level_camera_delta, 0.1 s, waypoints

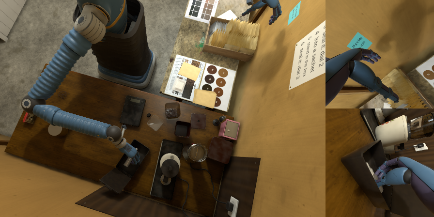R -188 1225 -31, -14 89 -44, 88 -10 -46, 37, tips 15 16 145, 23 68 142, 6 68 142, -11 67 138. L 477 824 650, 0 100 0, -96 0 28, 116, tips 15 27 139, 23 -111 142, 6 -111 142, -11 -112 137. Camera 1982, 1 97 22, 100 -1 0

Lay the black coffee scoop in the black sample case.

R501476500500500500501t499499500i500500500m500500501r500500500 L500500500500500500500
